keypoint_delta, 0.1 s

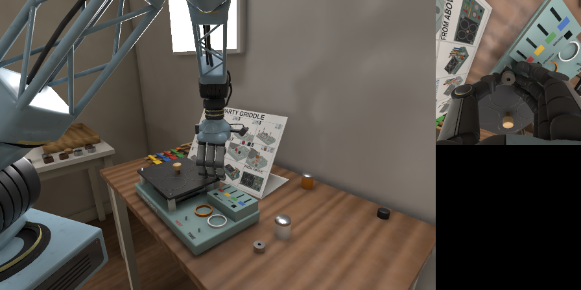R -17 364 759, -1 100 -3, -30 -3 -95, 28, tips 0 -26 175, 30 25 178, 0 26 178, -30 25 178. Base. Camera 484, -1 34 94, 100 3 0

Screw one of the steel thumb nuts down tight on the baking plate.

R501500499502500479494501526t500509497i500496499m500497499r500497498 B500500500
